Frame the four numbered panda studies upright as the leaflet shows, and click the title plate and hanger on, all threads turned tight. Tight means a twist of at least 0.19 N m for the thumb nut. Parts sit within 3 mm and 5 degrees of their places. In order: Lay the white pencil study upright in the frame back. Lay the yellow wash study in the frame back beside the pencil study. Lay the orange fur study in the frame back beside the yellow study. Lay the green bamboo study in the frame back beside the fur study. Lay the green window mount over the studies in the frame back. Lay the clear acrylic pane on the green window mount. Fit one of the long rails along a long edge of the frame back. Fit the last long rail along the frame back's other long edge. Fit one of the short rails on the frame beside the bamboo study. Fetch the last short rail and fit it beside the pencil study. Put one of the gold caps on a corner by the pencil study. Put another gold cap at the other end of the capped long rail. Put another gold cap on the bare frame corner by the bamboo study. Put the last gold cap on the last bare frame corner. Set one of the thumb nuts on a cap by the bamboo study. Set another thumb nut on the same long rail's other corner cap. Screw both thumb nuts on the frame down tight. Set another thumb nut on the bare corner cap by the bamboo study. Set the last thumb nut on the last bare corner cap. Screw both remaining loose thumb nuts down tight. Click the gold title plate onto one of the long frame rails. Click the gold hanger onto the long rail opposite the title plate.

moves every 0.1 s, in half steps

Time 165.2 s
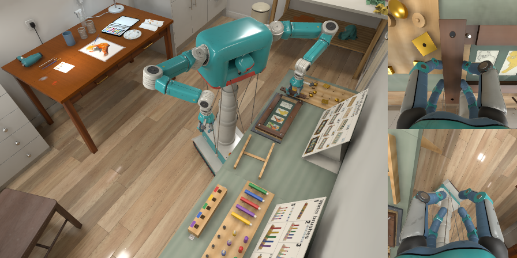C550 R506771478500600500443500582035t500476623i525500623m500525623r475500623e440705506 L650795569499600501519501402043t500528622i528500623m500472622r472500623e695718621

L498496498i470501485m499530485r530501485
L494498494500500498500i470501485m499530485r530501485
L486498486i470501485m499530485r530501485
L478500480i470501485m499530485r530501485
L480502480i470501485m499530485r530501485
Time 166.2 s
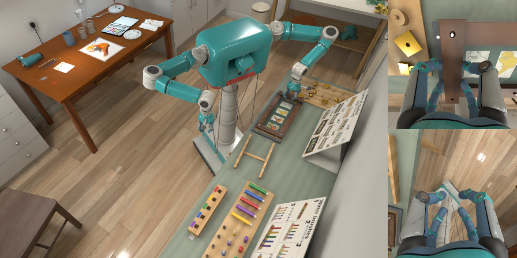C550 R506771478500600500443500582035t500476623i525500623m500525623r475500623e440705506 L645799563500600500519500402043t500528622i528500623m500472622r472500622e694722613

L500510502i470501485m499530485r530501485
L500508500i470501485m499530485r530501485
Li470501485m499530485r530501485
L500500502i470501485m499530485r530501485
Li470501485m499530485r530501485
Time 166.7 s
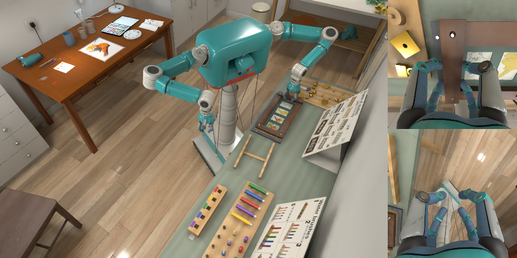C550 R506771478500600500443500582035t500476623i525500623m500525623r475500623e440705506 L645800563500600500519500402043t500528622i528500623m500472622r472500623e694723613

Li470501485m499530485r530501485
Li470501485m499530485r530501485
Li470501485m499530485r530501485
L498498502i470501485m499530485r530501485
L498500502i470501485m499530485r530501485
L498504502i470501485m499530485r530501485
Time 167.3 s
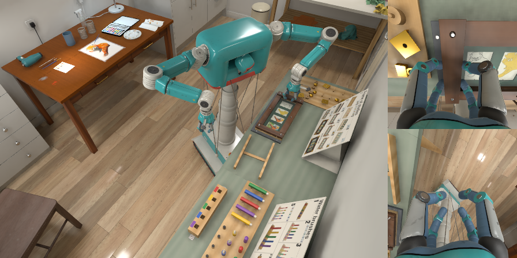C550 R506771478500600500443500582035t500476623i525500623m500525623r475500623e440705506 L645801564500600500519500402043t500528622i528500623m500472622r472500623e694724613

L498506502i470501485m499530485r530501485
L500508502i470501485m499530485r530501485
L500506502i470501485m499530485r530501485
L500504500i470501485m499530485r530501485
L500502500i470501485m499530485r530501485
